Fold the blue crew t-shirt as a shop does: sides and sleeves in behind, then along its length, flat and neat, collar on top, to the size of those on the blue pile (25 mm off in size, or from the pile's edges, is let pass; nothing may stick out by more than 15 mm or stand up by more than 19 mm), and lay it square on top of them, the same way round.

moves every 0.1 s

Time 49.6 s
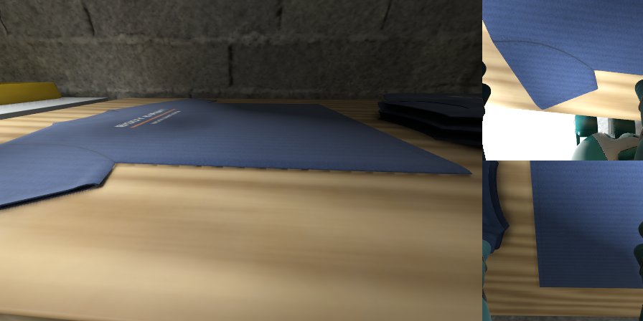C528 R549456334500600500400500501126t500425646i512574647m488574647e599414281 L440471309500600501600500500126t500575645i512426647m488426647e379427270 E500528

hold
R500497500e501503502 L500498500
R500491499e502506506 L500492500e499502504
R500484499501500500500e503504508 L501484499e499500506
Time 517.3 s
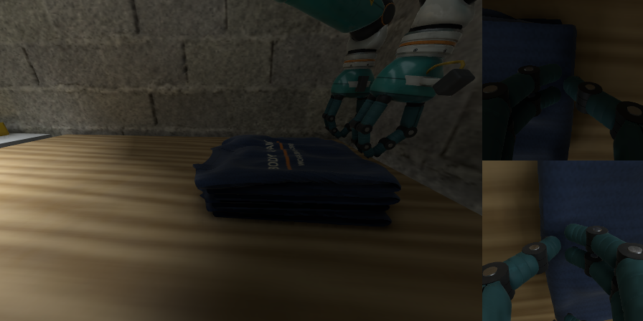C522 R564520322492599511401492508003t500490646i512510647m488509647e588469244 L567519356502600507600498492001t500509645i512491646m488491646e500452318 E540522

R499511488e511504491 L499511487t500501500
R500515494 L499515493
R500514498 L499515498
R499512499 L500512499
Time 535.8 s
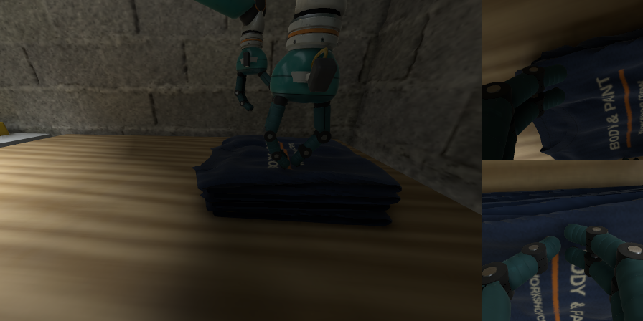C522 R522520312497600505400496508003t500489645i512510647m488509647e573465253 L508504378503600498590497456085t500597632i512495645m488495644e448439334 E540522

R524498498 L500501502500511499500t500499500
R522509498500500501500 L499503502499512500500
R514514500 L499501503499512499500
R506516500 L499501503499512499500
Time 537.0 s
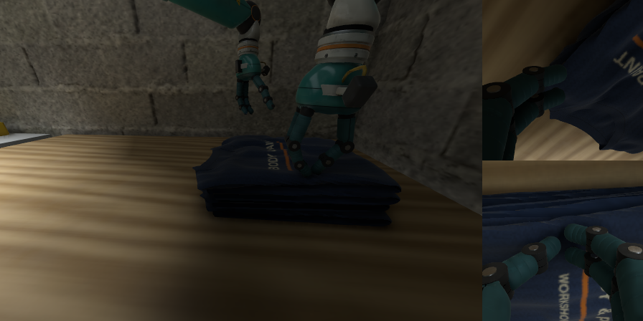C522 R531523311495600506400495508003t500490645i512510647m488509647e580468250 L506507380504600492554491416084t500597632i512495645m488495644e450443335 E540522

R512484499500500501500 L499505501498511499500t500500501
R519488499 L499506501498511499500t500501500
R523498499500500501500 L500506501498510499500
R522508499 L500506501498510500500t500500499
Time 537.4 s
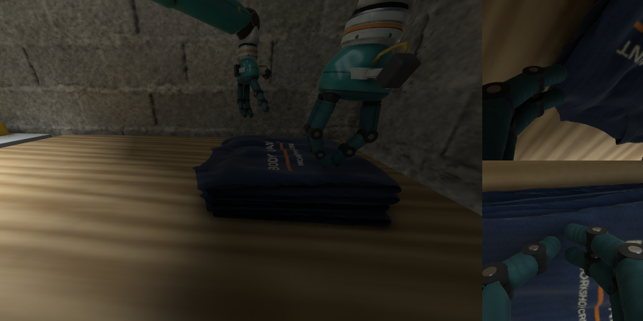C522 R539521310494600506401494508003t500489645i512510647m488509647e584466247 L506509381504599488540487409085t500598632i512495645m488495644e451446335 E540522

R514515500500500501500 L499506501498510500500
R506517500e504506497 L498507501498510499500t500499500
R502515500 L498507501498509499500t500499501
R500511500 L499507501498509500500
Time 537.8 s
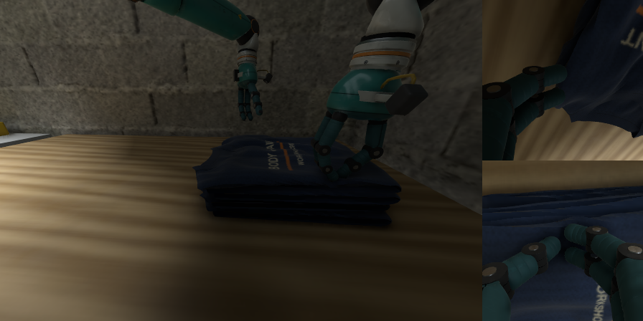C522 R542526310493600506401493508003t500489645i512510647m488509647e587469245 L505512381503599485527485405084t500597632i512495645m488495644e453448336 E540522

R500506500 L500507501498509500500t500499501
L499508500498509500500t500501500
R500497500 L499507500499508499500
R500493500 L499507501499508499500
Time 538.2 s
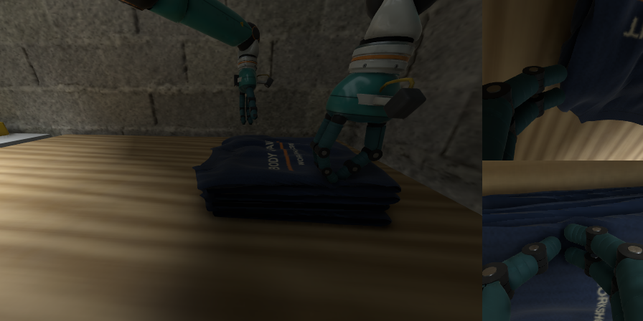C522 R541527310493600506401493508003t500490645i512510647m488509647e587469245 L505515381501598482514482403085t500597633i512495645m488495644e455451336 E540522

R500487499 L499507501498507500500
R500482499 L500507500498507500500
R500478498 L500506500499507500500
R501475496 L499505500499506500500
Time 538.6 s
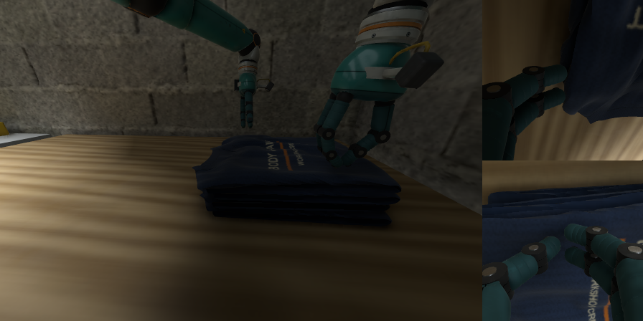C522 R541518310493600506401493508003t500489645i512510647m488509647e587466245 L505518381499598479502479402085t500597633i512495645m488495644e458453336 E540522

R501474493500500501500 L499505500499505499500
R502475491500500502500 L500505500499505499500
R503476489 L500505500499505500500
R503477487500500501500 L500504500499504500500
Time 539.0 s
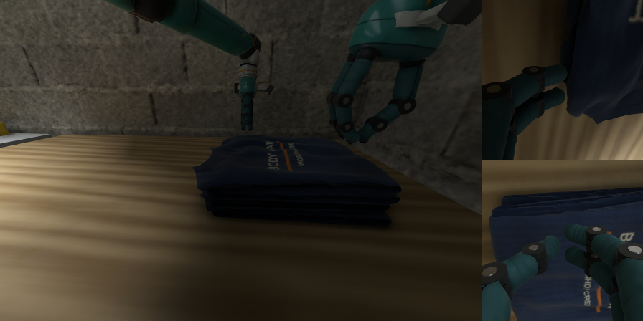C522 R542508305492599506401491508003t500489645i512510647m488509647e590461242 L505520381498598478495478403085t500597633i512495645m488495644e459455336 E540522

R503481487 L499503500500503500500
R502484488500500501500 L499502500500502500500
R502488490
R501493494e504493495 L500501500500501500500
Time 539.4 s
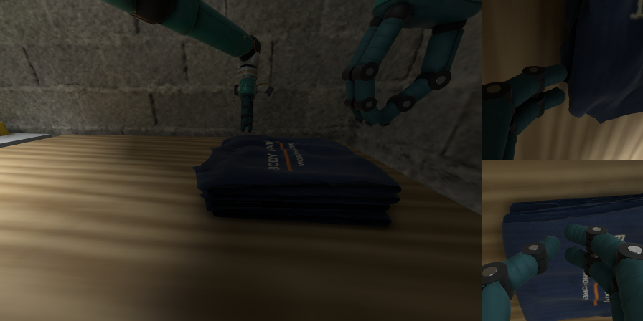C522 R543502301490599507401490508003t500489645i512510647m488509647e594458239 L504521381498597478493478403085t500597633i512495645m488495644e460456336 E540522

R501497497
hold
L500501500
hold
hold
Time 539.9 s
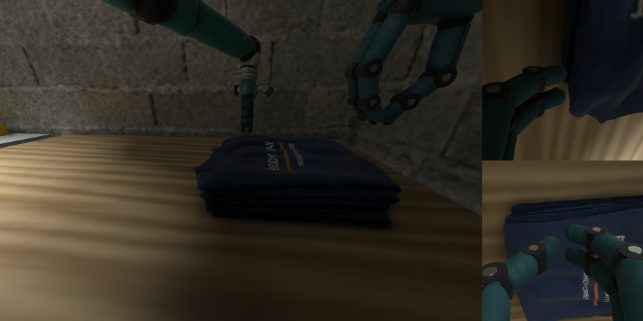C522 R543501300490599506401490508003t500489645i512510647m488509647e594456238 L504521381498597478492478403085t500597633i512495645m488495644e460456336 E540522

hold
R499500500
hold
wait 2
L500503500499500500500
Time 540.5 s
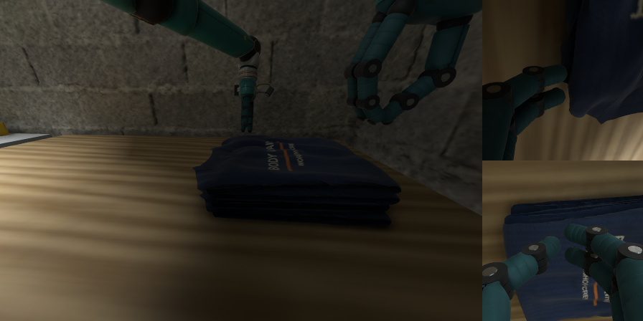C522 R543501300490599506401490508003t500489645i512510647m488509647e594456239 L504521381498597478492478403085t500597633i512495645m488495644e460456336 E540522

L500507500
L500510500499500500500
L501510499499500500500
L501511499499500500500
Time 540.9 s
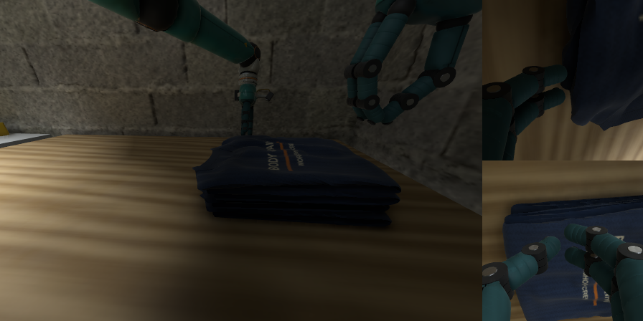C522 R543501300490599506401490508003t500489645i512510647m488509647e594456239 L504525381498597476492476403085t500597633i512495645m488495644e461459336 E540522

L500511500499500500500
L500510500499500500500
L500508499499500500500
L500507497499500500500
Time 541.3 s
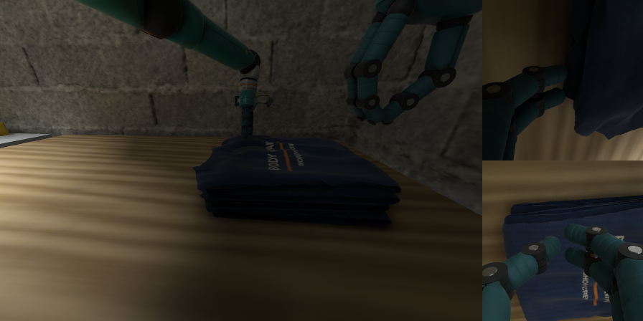C522 R543501300490599506401490508003t500489645i512510647m488509647e594456239 L504529381498597474492474404085t500597633i512495645m488495644e463462336 E540522

L500505495
L499503494
L499502494
L499501494
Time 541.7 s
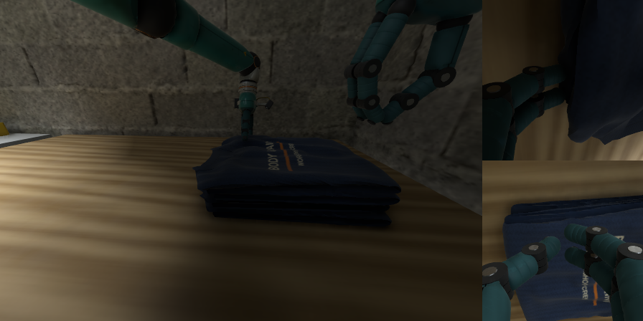C522 R543501300490599506401490508003t500489645i512510647m488509647e594456239 L504531378498597474492474404085t500597633i512495645m488495644e460461337 E540522

L500498494e494492501
L500496494
L499495495
L499495495
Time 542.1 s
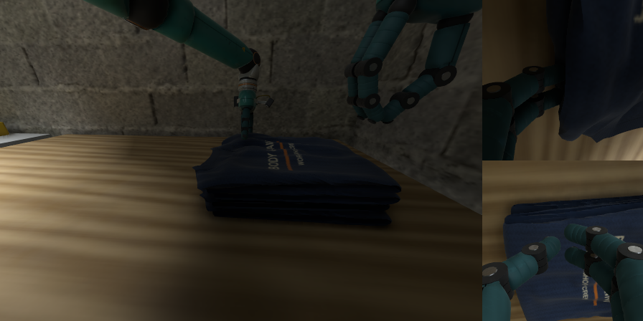C522 R543501300490599506401490508003t500489645i512510647m488509647e594456239 L504529376498597474492474404085t500597633i512495645m488495644e457458337 E540522

L500496494
L500497494
L500497494
L500497494
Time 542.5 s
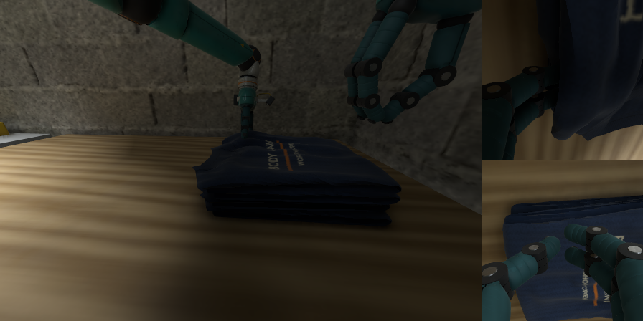C522 R543501300490599506401490508003t500489645i512510647m488509647e594456239 L504528373498597474492474404085t500597633i512495645m488495644e454456337 E540522

L499498494
L499499494
L500500493
L500500493
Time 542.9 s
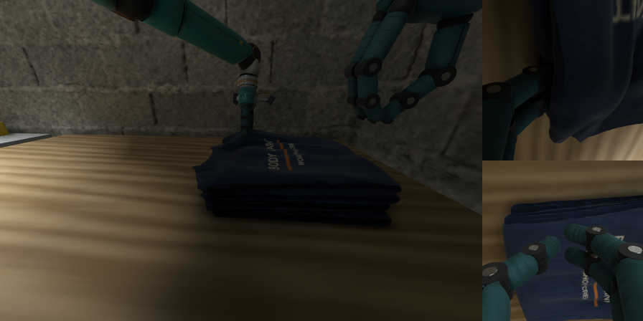C522 R543501300490599506401490508003t500489645i512510647m488509647e594456239 L504527370498597474492474404085t500597633i512495645m488495644e452454337 E540522

L499500493
L499500493
L499500493
hold
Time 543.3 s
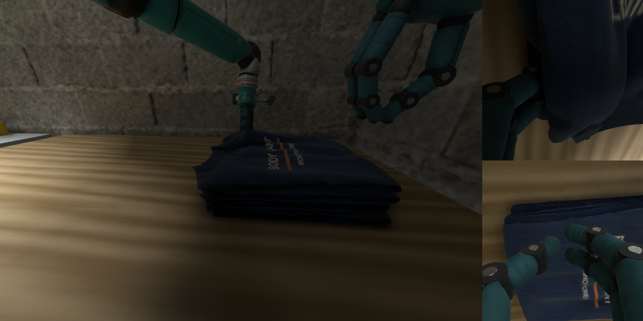C522 R543501300490599506401490508003t500489645i512510647m488509647e594456239 L503527368498597474492474404085t500597633i512495645m488495644e449453337 E540522

L500500499
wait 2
L500499500
L500497501
L501495502
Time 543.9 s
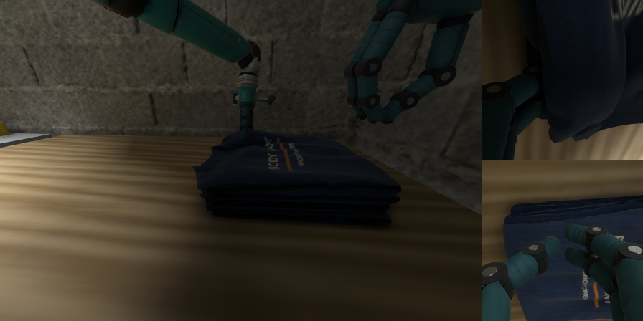C522 R543501300490599506401490508003t500489645i512510647m488509647e594456239 L503527368498597474492474404085t500597633i512495645m488495644e449453337 E540522

L501494504
L501493508
L501494512
L501495514
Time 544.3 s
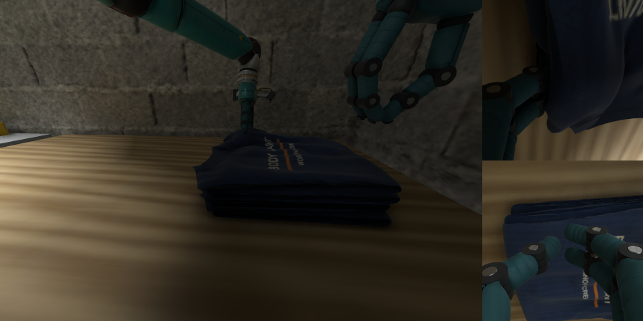C522 R543501300490599506401490508003t500489645i512510647m488509647e594456239 L504524371498597474492474404085t500597633i512495645m488495644e451453337 E540522

L501495515501500500500
L501494516502500500500
L501494515503500500500
L501493512503500500500
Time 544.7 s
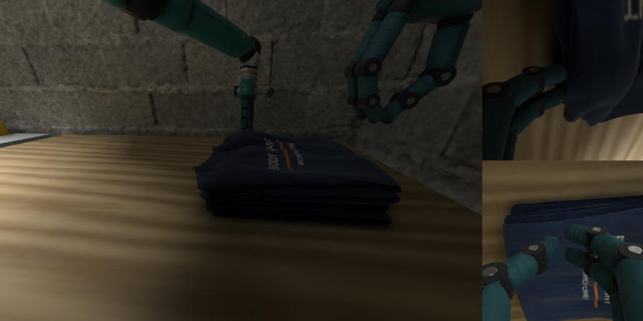C522 R543501300490599506401490508003t500489645i512510647m488509647e594456239 L504522378498597476492476403085t500597633i512495645m488495644e456454337 E540522

L503493508503500500500
L505493505503500500500
L507492504503500500500
L509492503503500500500
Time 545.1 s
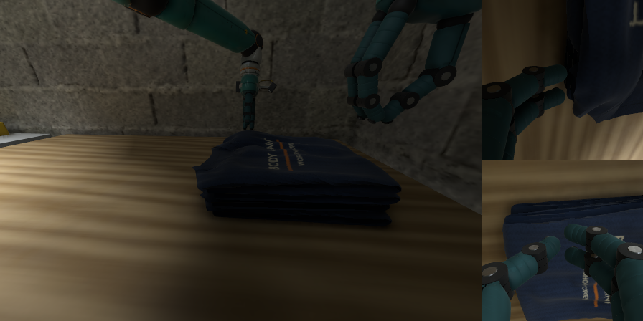C522 R543501300490599506401490508003t500489645i512510647m488509647e594456239 L506518380498598480492480402085t500597633i512495645m488495644e459453336 E540522

L511493502503500500500
L512493502503500500500
L512493501
L511494501502500500500
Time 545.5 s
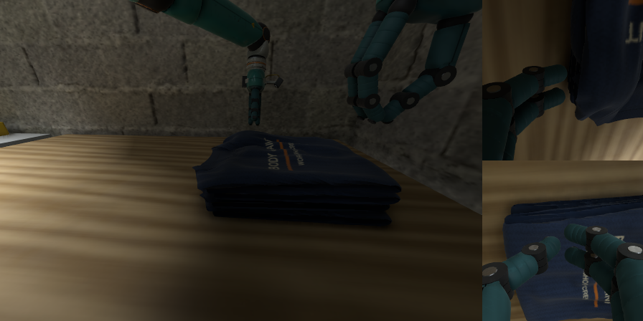C522 R543501300490599506401490508003t500489645i512510647m488509647e594456239 L511515381498599484492484402085t500597633i512495645m488495644e463452335 E540522

L509495500
L506496500
L504498500501500499500
hold
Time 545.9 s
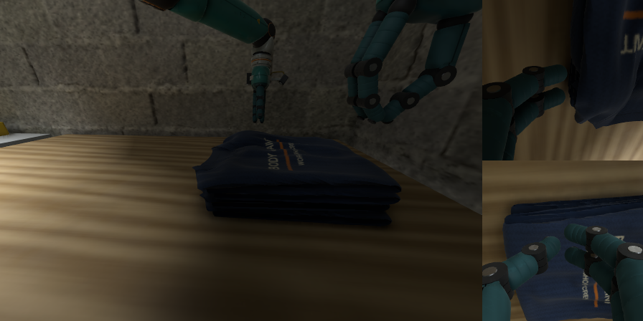C522 R543501300490599506401490508003t500489645i512510647m488509647e594456239 L514514381498599486492485401085t500597633i512495645m488495644e465451335 E540522

L501500500500500500500
hold
L500500500
L500501500
